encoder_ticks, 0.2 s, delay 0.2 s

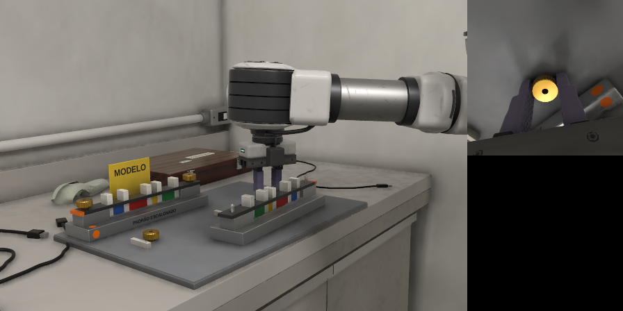R joints -57 94 92 112 -92 -87 -34, 703 12 25, 1 0 -100, -34 -94 0, 27. Torso joints 662. Camera -52 834 317, 71 -68 -18, -69 -72 -2
1394,3116,3091,3322,996,1062,1656,27,662

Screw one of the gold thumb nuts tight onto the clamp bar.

1392,3145,3047,3330,953,1033,1584,18,663
